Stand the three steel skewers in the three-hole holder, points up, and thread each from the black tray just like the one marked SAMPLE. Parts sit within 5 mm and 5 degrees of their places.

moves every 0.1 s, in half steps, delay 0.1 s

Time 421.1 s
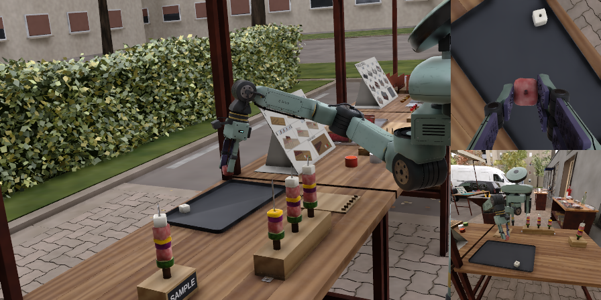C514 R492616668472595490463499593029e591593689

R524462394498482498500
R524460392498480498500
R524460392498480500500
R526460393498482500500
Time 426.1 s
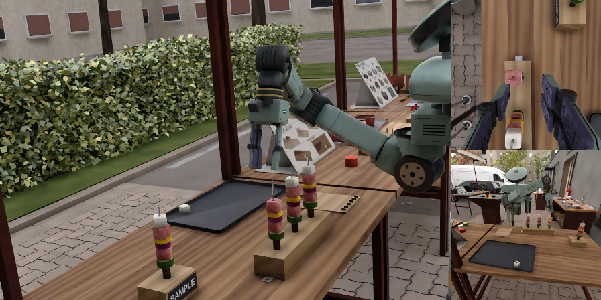C514 R513584565484595475416500554040e556572653

R440516603502508500500
R440526601502510500500
R443536597502510500500
R443544595500510500500
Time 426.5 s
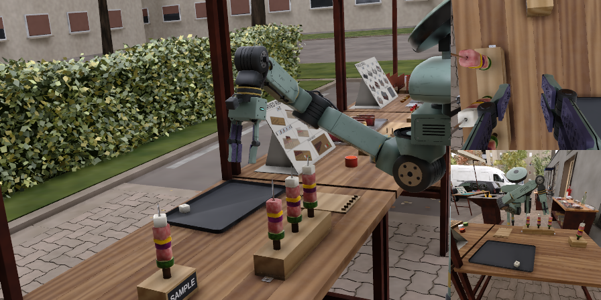C514 R500588586483596476419500559040e560578662

R445546594500510500500
R445550596502512500500
R445550596502512502500
R446548590500512502500
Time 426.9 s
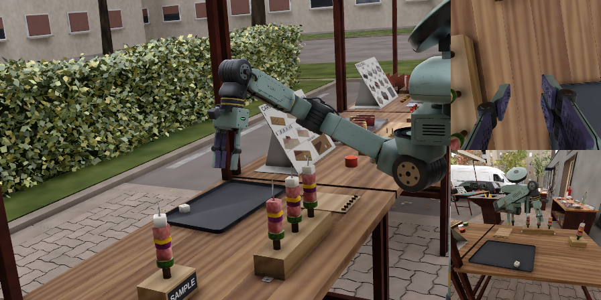C514 R490596604482596477423501564040e562583667

R446548590500510500500
R443550593502512500500
R445550594502512502500
R445550594502510502500
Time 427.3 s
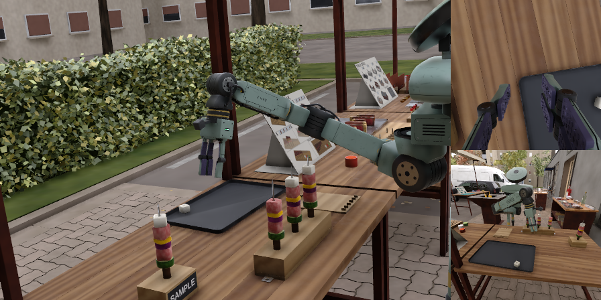C514 R479606623480596479428501570040e564589671

R445550594500510500500e492532501
R443550593500512500500
R446548590502512502500
R445548592502510502500
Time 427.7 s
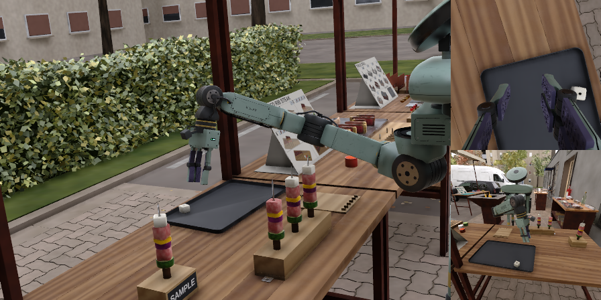C514 R466618644479596480435502576040e561595670

R446548590502510502500
R451542578502510502500
R462532561502508502500
R474522543502506500500
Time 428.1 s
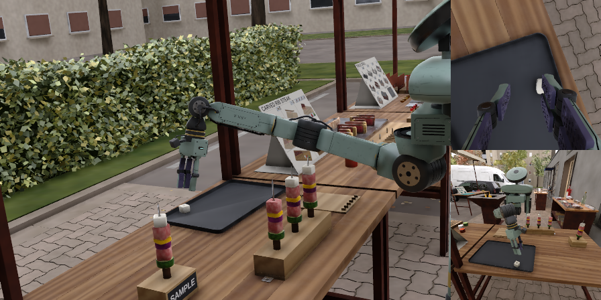C514 R457627660477596481439501580040e557597666

R485510520
hold
R498498500502500502500
hold
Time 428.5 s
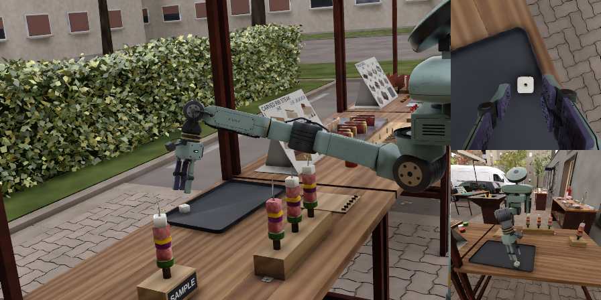C514 R454630666477596482441501581040e553597662

hold
R498518498
R498536498
R500550500
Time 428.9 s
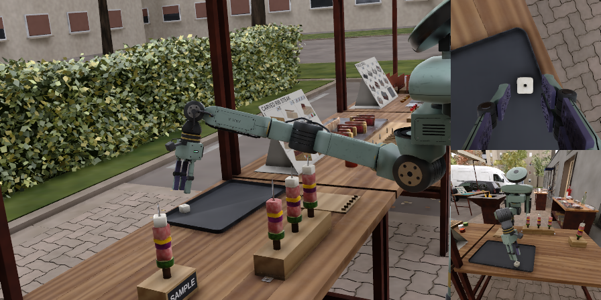C514 R453631666476596483441500581040e554597663

R500548500
R500540498500498500500
R500528498
R500514500
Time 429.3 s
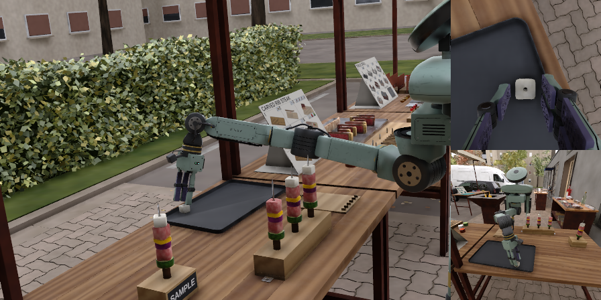C514 R453640666476596483441500581040e555603666

hold
hold
R500500500500500500460
R500500500
